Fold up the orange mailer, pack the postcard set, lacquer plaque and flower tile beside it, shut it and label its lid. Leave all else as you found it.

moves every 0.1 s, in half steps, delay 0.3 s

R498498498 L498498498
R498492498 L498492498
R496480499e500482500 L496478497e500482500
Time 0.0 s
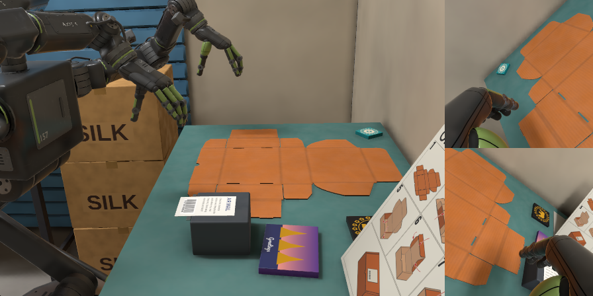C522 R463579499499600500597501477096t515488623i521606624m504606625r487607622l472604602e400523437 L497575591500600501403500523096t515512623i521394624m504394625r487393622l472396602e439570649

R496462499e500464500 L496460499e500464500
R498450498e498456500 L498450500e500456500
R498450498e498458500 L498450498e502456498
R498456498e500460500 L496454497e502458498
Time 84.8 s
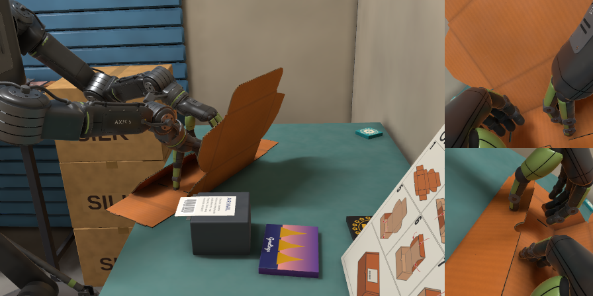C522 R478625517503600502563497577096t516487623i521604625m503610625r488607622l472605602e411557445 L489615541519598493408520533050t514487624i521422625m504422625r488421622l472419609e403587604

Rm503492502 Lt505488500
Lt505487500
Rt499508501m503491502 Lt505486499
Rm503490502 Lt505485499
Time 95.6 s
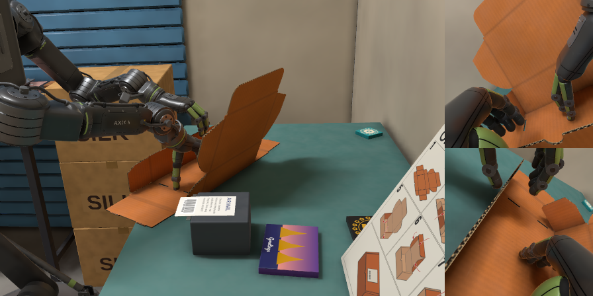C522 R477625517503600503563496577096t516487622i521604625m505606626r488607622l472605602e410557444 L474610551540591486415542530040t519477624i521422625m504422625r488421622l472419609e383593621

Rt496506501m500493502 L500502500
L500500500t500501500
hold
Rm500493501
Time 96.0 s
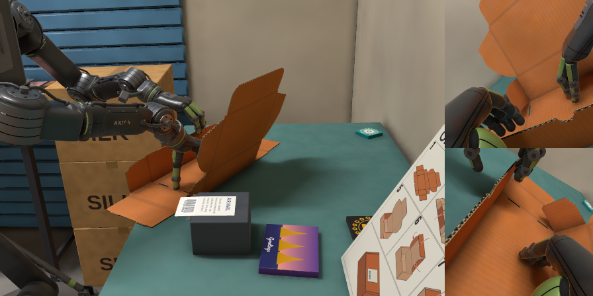C522 R477625517503600503563495577096t515487622i521604625m504606626r488607622l472605602e410557444 L473611557535593487413537531047t515484624i521422625m504422625r488421622l472419609e383591624

hold
hold
Rt496506501
Rm500494502
hold
hold
Rm501494502
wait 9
Rm500494502 L506498503502502502500
L530494524509506516500
L558488548516510532500
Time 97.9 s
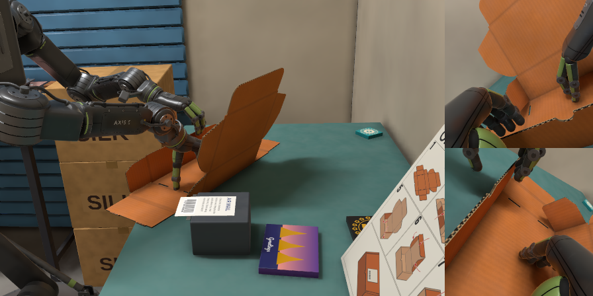C522 R477625517503600503563496577096t515487622i521604625m504606625r488607622l472605602e410557444 L473611557535593487413537531048t515485624i521422625m504422625r488421622l472419609e383591624

Rt496505501 L570482559517512540500
L570482561516512542500
L570482559519512540500
L563488551516512534500
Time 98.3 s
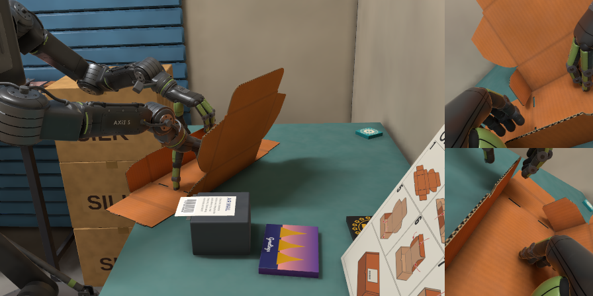C522 R477625517503600503563496577096t515487622i521604625m504606625r488607622l472605602e410557444 L483609566515599495409516539048t515485624i521422625m504422625r488421622l472419609e397580626

Rm501495502 L531524530501500506500
L503558507488488477500
Rt495506501m500496502 L512546490487486471500
L541512476492490480500
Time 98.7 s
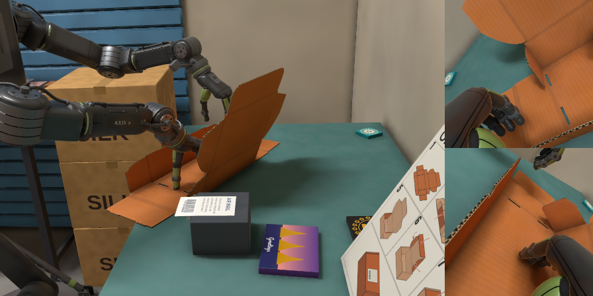C522 R478625517503600504563495577096t516487622i521604625m505605625r488607622l472605602e410557444 L494612577497600501410496543048t515485624i521422625m504422625r488421622l472419609e409570621

L552500453494498487500
L543504437496506491500
Rt495506501 L524506427499518494500
L504510419500528498500
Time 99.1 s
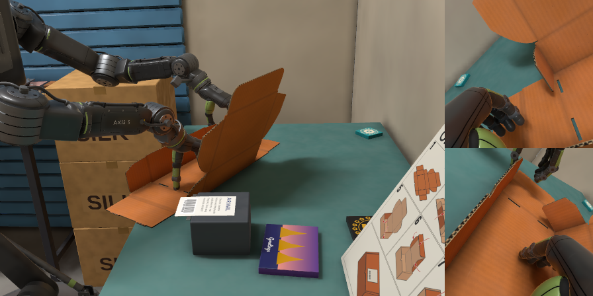C522 R477625517503600503564496577096t515488622i521604625m504606626r488607622l472605602e410557444 L501615572510599495408511538049t515486624i521422625m504422625r488421622l472419609e408576617

L483514421505536507500
Rm500496501 L467514428509538514500t502498500
L457514441513530517500
L451514458515522517500
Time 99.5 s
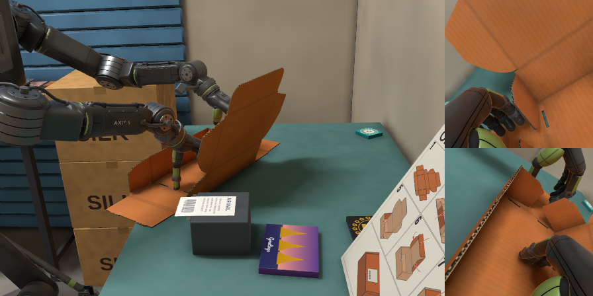C522 R477625517503600503564496577096t515487622i521604625m504606626r488607622l472605602e410557444 L503617555509599494418511556049t513486624i521422625m504422625r488421622l472419609e413574607

L451512478513512515500t502499500
L456508494510504510500t502500501
L461508503507500507500e492502519
L469506504505500505500
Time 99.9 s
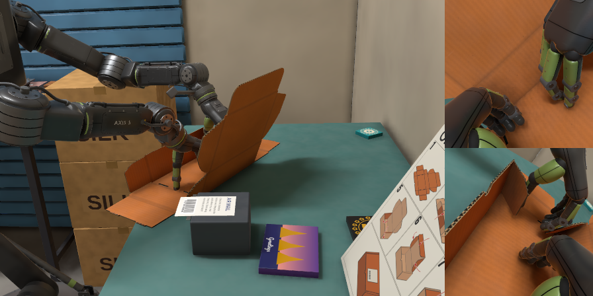C522 R477625517503600503564496577096t515487622i521604625m504606625r488607622l472605602e410557444 L493620546496600503428495570047t515484624i521422625m504422625r488421622l472419609e416573602

L481504504t501501500
Rm500497502
Lt500502500
hold
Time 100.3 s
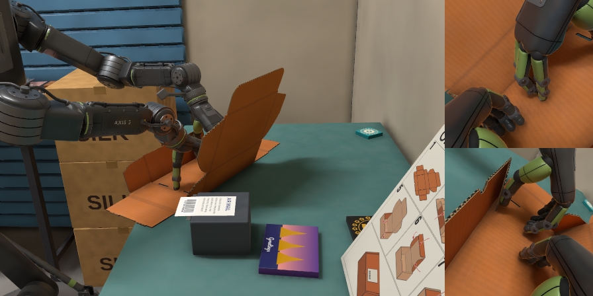C522 R477625517503600503564496577096t515488622i521604625m504606625r488607622l472605602e410557444 L486622547493599508429489570046t516483625i521422625m504422625r488421622l472419609e414574606

Lt500503500
hold
hold
L506494501498500500500t500503500
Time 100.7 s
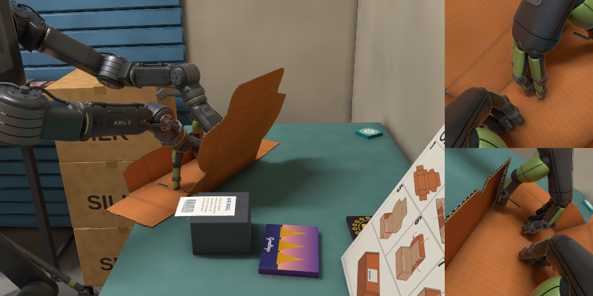C522 R477625517503600503563496577096t515488622i521604625m504606625r488607622l472605602e410557444 L486622547492599508429489570046t516483625i521422625m504422625r488421622l472419609e414574606

L534476505493498495500
L563452510490494488500
L565428533489482486500t499501499
Rm500497501 L547420550488474487500t499499500
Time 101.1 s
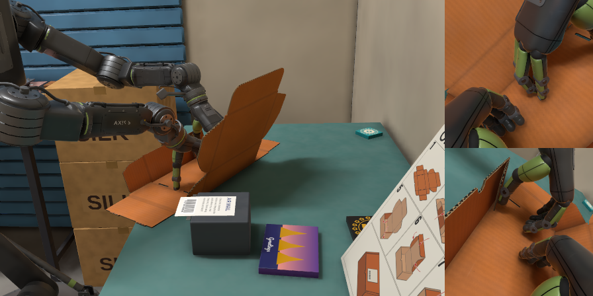C522 R477625517503600503564496577096t515488623i521604625m504606625r488607622l472605602e410557444 L489620547494600505428492569048t516485625i521422625m504422625r488421622l472419609e415573605

L525446540493482493500
L507480516
L500498500
hold
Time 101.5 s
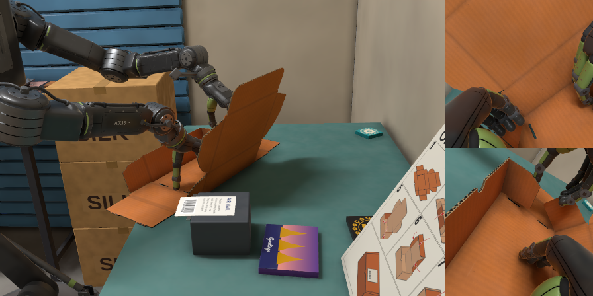C522 R477625517503600503564496577096t515488622i521604625m504606625r488607622l472605602e410557444 L500606554502600498419503559048t515485624i521422625m504422625r488421622l472419609e417569608

hold
hold
hold
L498500500
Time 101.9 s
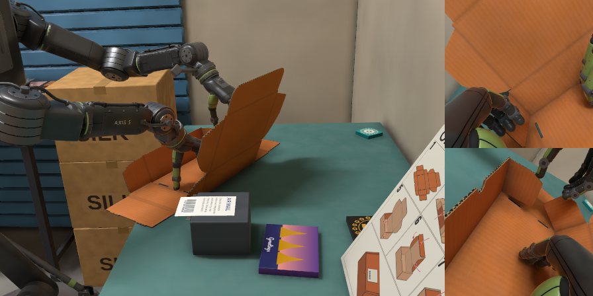C522 R477625517503600503564496577096t515488622i521604625m504606625r488607622l472605602e410557444 L500606554502600498419503559048t515485625i521422625m504422625r488421622l472419609e417569609

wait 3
Lt501500499
hold
Rt495506500 Lt501500500
hold
Rt494505500
Rt496505500 Lt499500500
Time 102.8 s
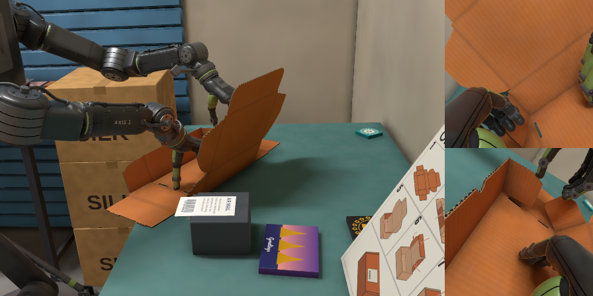C522 R477625517503600503564496577096t515488622i521604625m504606625r488607622l472605602e410557444 L500606554502600498419503559048t515485624i521422625m504422625r488421622l472419609e416569609

R492522498t494505500m499497502
Rt495505500
Rt497505501
Lt501500500
hold
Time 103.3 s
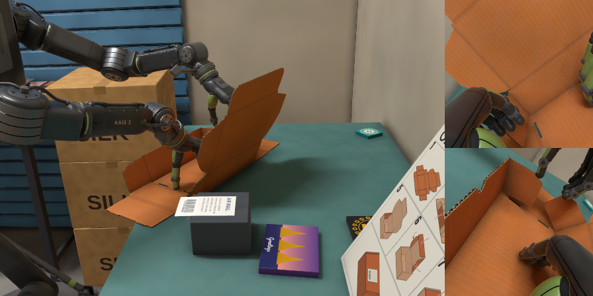C522 R477625517503600503564496577096t515487622i521604625m504607625r488607622l472605602e410557444 L500606554502600498419503559048t515485624i521422625m504422625r488421622l472419609e417569609

Rm500497502
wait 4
Rm500497501 L476478499498502498500t500495500i500504500m500505500r500505500l500504500
L452460497497506495500i500505500l500505500
L428470494495510493500m500505500r500505500l500505500
